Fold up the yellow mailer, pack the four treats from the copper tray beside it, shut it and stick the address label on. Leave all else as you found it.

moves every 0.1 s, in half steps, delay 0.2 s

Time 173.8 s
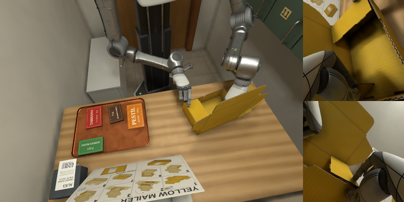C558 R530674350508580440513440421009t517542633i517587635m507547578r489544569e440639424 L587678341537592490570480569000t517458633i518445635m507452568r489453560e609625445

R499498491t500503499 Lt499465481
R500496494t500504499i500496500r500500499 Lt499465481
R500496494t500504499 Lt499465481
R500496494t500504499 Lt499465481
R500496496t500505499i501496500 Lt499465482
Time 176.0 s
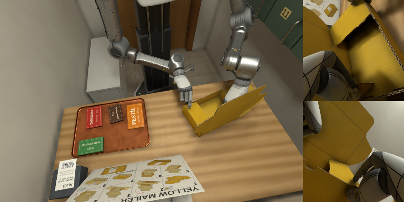C558 R532674348508579440512439422006t518545633i515586636m507547574r489545565e442639423 L587678341537592490569480569000t517458633i518445635m507452568r489453560e609625445

R500518500t500502499 Lt499465482
R499516497t500502499 Lt499465482
Rt500501500 Lt499465482
Rt499501500m500500501r500500501 Lt499465482
R497508497t499501500 Lt499465482
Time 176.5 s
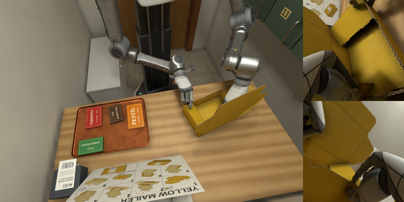C558 R533676348508579440513439422005t518545632i517586635m507547574r489545565e442640423 L587678341537592490569480569000t517458633i518445635m507452568r489453560e609625445

Rt499501500 Lt499465482
Rt497483501i500501500 Lt499465482
Rt496479501i500501500m500500499r500500499 Lt499465482
Rt496477501i500501500 Lt499465482
Rt498488500 Lt499465482
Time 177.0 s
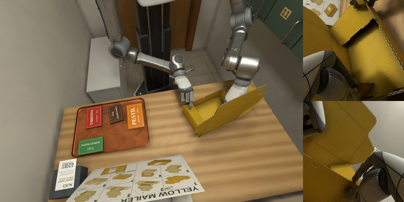C558 R533676348508580440513440421013t516537633i517585635m507547574r489545566e442640423 L587678341537592490570480569000t517458633i518445635m507452568r489453560e609625445

Rt500499500 Lt498465482
Rt501504500 Lt498465482
Rt501505500 Lt498465482
Lt498465482
Lt498465482
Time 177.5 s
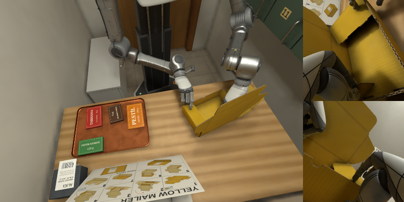C558 R533677348508580440513440421026t514525634i517587635m507547574r489545565e442640423 L587678341537593490570480569000t517458633i518445635m507452568r489453560e609625445

Lt498465482
Lt498465482
Lt498465482
Lt498465482
R494502498506498500500 Lt498465482
R493498497516492502500 Lt498465482
R490496498522484505500 Lt498465482
R486496497526478506500e463496485 Lt498465482
R484496496524472505500 Lt498465482
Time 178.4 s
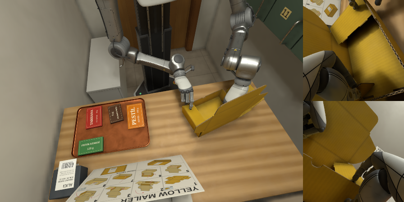C558 R533676348509584446517445418025t515527634i517587635m507547574r489545565e440639423 L587678341537593490570480569000t517458633i518445635m507452568r489453560e609625445

R483496493519468506500 Lt498465481
R483498493515464506500 Lt498465482
R484498491513462505500 Lt498465482
R484500491511462505500 Lt498465482
R484500491507462503500e441468424 Lt498465482
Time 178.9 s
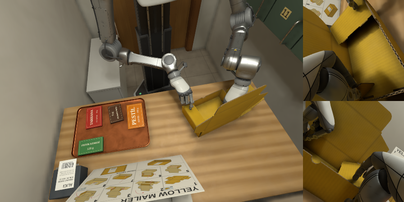C558 R530675348517592464542460419025t515527634i517588635m507547574r489545565e426636413 L587678341537592490570480569000t517458633i518445635m507452568r489453560e609625445

R485502489505462504500 Lt498465481
R487502490505462504500 Lt498465481
R487502488506462502500 Lt498465482
R489502489506460502500 Lt498465482
R488502487503460503500 Lt498465482
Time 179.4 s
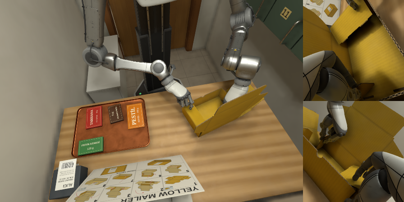C558 R528674346524594475569465436025t515527634i517588635m507547574r489545565e412627395 L587678341537592490569480569000t517458633i518445635m507452568r489453560e609625445

R488502487503462503500 Lt498465481
R490502487504462502500 Lt498465481
R493504486504462502500 Lt498465481
R493502486503462503500 Lt498465482
R493502486502460505500 Lt498465481
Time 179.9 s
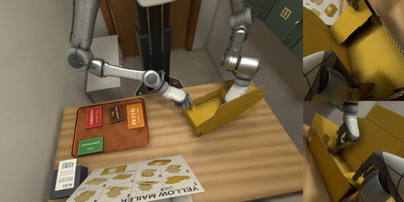C558 R526674343530594486587467463025t515527634i517588635m507547574r489545565e406613374 L587678341537592490569480569000t517458633i518445635m507452568r489453560e609625445

R493502486502462505500 Lt498465481
R495502485504466506500 Lt498465481
R495502487504468506500 Lt498465481
R496502488502470505500 Lt498465481i506530483
R496502490500478504500 Lt498465481
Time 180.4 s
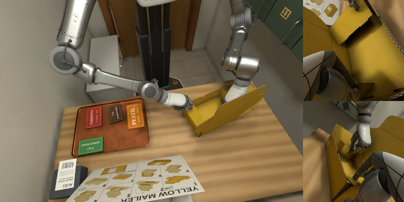C558 R525675340530595498595470493025t515527634i517588635m507547574r489545565e410595353 L587678341537592490569480569000t517458633i518445635m507452568r489453560e609625446

Lt498465481
R496502498501496503500 Lt498465482i506530484
Lt498465482
Lt498465482
R498504499i499500500m500500507r500499506 Lt498465481
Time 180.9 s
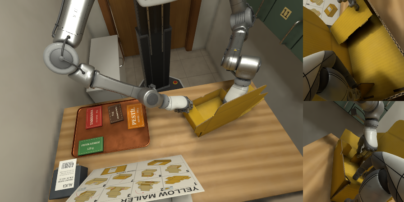C558 R525674339529596502596471506025t515527634i517589635m507547574r489545565e414589347 L587678341537592490569480569000t517458633i518445635m507452568r489453560e609625446

R500504500t500501500 Lt498465481i506530483
R504502502500500504500 Lt498465481
R506502502t500501501 Lt498465481
R506502500t500501501 Lt498465482
R506502502498500504500t500502500 Lt498465482i506530484
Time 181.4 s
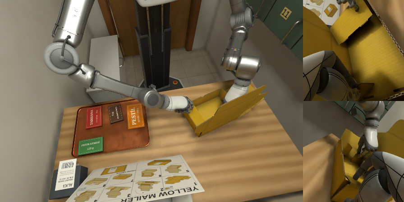C558 R526675339527596502596473506025t515527634i516590635m507547580r489544571e416588346 L587678341537592490569480569000t517458633i518445635m507452568r489453560e609625446

R506500502t500501500 Lt498465482
R506500502t500506498i501491500m500500499r500500499 Lt498465482
R506500502501500503500t500505499m500500497r500500498 Lt498465481
R506500502t500505499r500500497 Lt498465481i506530483
R506500502498500504500t500503500i501493500 Lt498465481
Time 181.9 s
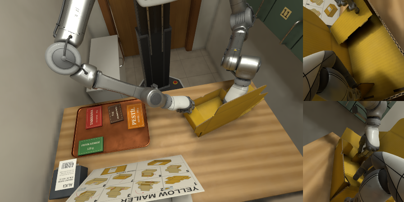C558 R527675339526597502596474506020t515531633i516587635m507547580r489544571e418587345 L587678341537592490569480569000t517458633i518445635m507452568r489453560e609625446

R505502504t500503500i501494500m500500499 Lt497465481
R505502504t500503500i501494500m500500499 Lt498465482
R505502504501498503500t500504499 Lt498465482i506530484
R507502503500498506500t500505499i500494499 Lt498465482
R507506503499500513500t500505499 Lt498465482
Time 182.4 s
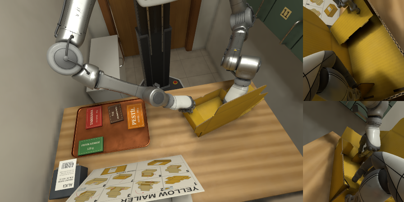C558 R529675340524597502597476506014t516534633i517582635m507547577r489544568e420586343 L587678341537592490569480569000t517458633i518445635m507452568r489453560e609625446

R507508505499500519500t500504499m500500499r500500499 Lt497465481i506530483
R507508503498500525500t500505499i500495500m500500498r500501498 Lt497465481
R509508504499500530500t500506499i501494500m500500497 Lt497465481
R509508504497500533500t500507498i501494499r500501498 Lt497465482
R509510504496498535500t501510498i501493499 Lt497465482i506530484
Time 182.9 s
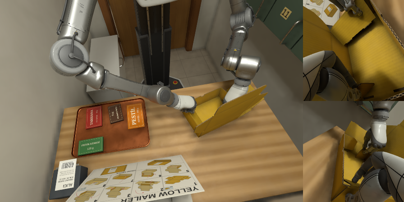C558 R530677340509600501599491507011t516536633i516579635m507547575r489544567e433576335 L587678341537592490569480569000t517458633i518445635m507452568r489453560e609625446

R508512506497498538500t501512497i501492499e642414470 Lt497465482
R507512505498500540500t501513496e660410484 Lt497465482
R506512502498500542500t501516495i500491499e670414503 Lt497465481i506530483
R502510501496500535500t502517494i501489498 Lt497465481
Rt502520494i501488498 Lt497465481
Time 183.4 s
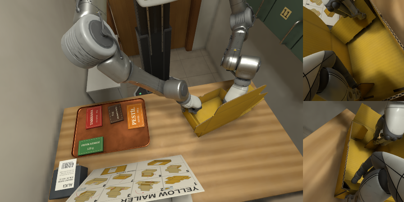C558 R531678340478598499597522508013t516534634i517578635m507547574r489545565e466555329 L587678341537592490569480569000t517458633i518445635m507452568r489453560e609625446

Rt502519494i502485497m500500499 Lt497465482
Rt502521494i501485497r500500499 Lt497465482
Rt502521493i501483496 Lt497465482
Rt502522493i501482496 Lt497465482
Rt502523492i502481496m500500499r500500499 Lt497465482
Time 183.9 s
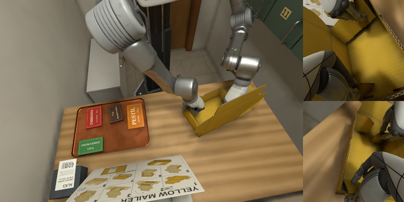C558 R532678340468595498595532508013t516533634i517578635m507547573r489545565e474551330 L587678341537592490570480569000t517458633i518445635m507452568r489453560e609625446

Rt502524491i502480495 Lt497465482
Rt502525491i502479495 Lt497465482
Rt503526490i502478494m500501499r500501499 Lt497465482
R494506500500502506500t503527490i503477494 Lt497465482
R492506499499502508500t503528489i503476493m500501499 Lt497465482
Rt503529489i503474493m500500499r500500499 Lt497465482
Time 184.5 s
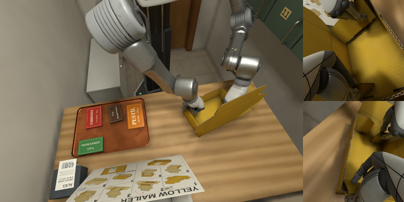C558 R531678340468595498594532508013t516534634i517577635m507548571r489545563e474551330 L587678341537593490570480569000t517458633i518445635m507452568r489453560e609625446

R491508501500502506500t503529488i502473492 Lt497465482
Rt503530488i502472492m500500499r500500499 Lt497465482
R491506501t504531487i503471491m500500499 Lt497465482
R490506498t504532486i504470490m500500498r500501499 Lt497465482
Rt504533486i504469490 Lt497465482
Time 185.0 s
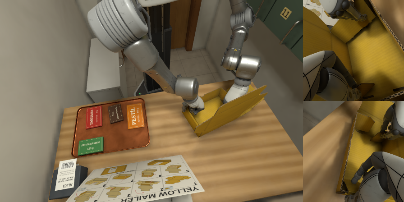C558 R531678340467594498594533508012t516535634i517578635m507548570r489546562e475550330 L587678341536593490570480569000t517458633i518445635m507452568r489453560e609625446

Rt503533485i503468489 Lt497465482
Rt504532486r500500499 Lt497465482
Rt504532485 Lt497465482
Rt504532485m500501499 Lt497465482
Rt504532485 Lt497465482
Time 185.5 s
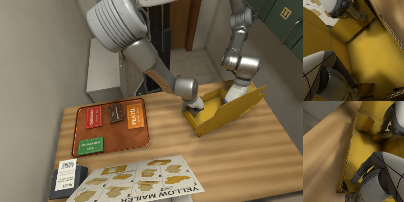C558 R531678340467594498594533508011t516536634i517578635m507548568r489547561e475550330 L587677341536593490570480569000t517458633i518445635m507452568r489453560e609625446

Rt503532486 Lt497465482
Rt503532486 Lt497465482
Rt503532486 Lt497465482
R496506500t503532485 Lt497465482
Rt503532485 Lt497465482
Rt503532485 Lt497465482
Rt503532485 Lt497465482
Rt503532485 Lt497465482
Rt503532486 Lt497465482
Rt503533486 Lt497465482
Rt503533486 Lt497465482
Rt502533485 Lt497465482
Rt502533485 Lt497465482
R496506500t502533485 Lt497465482
R497506501t502533485 Lt497465482
Rt502533485 Lt497465482
Rt502533486 Lt497465482
Rt502533486 Lt497465482
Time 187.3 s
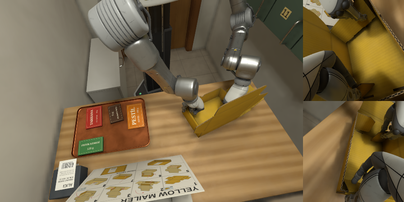C558 R531678340467594498594534508012t516535634i517578635m507549567r489547560e476550330 L587677341537593490570480569000t517458633i518445635m507452568r489453560e609625446

Rt502533486 Lt497465482
Rt502533485 Lt497465482
Rt502533485 Lt497465482
Rt502533485 Lt497465482
Rt502533485 Lt497465482
R495506502500502500500t501529488i504472492 Lt497465482
R492506503500502485500t500524491i503478494 Lt497465482
R490504503501504470500t499520493i502482496 Lt497465482
R487504501504504463500t499517494i501487497 Lt497465482
R487504501503502460500t498514496i500491498 Lt497465482
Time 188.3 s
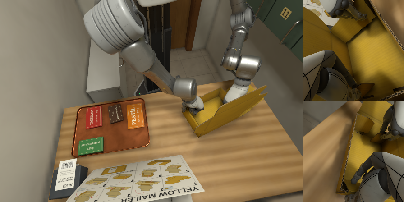C558 R531678340474597498596526508011t516535634i518576635m507549567r489547560e461557328 L587677341536593489570481569000t517458633i518445635m507452568r489453560e609625446

R490504503503502460500t498512496i500492498 Lt497465482
R491504501503502460500t498510497i500493498 Lt497465482
R491504501502502458500t498509498 Lt497465482
R491506501502500458500t497509498i500495499 Lt497465482
R492510499502500464500t498509498 Lt497465482
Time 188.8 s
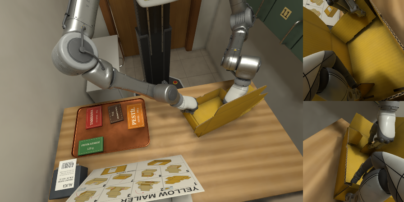C558 R530679340508600502599492508008t517538633i518574634m507549567r489547560e429581338 L587677341537592490570480569000t517458633i518445635m507452568r489453560e609625446

R492512499501502472500t498509497 Lt496465482
R494516500t497508497 Lt496465482
R496520498t497508497 Lt496465482
R498522499t500508498 Lt496465482
R497526501502502501500t500508498 Lt496465482
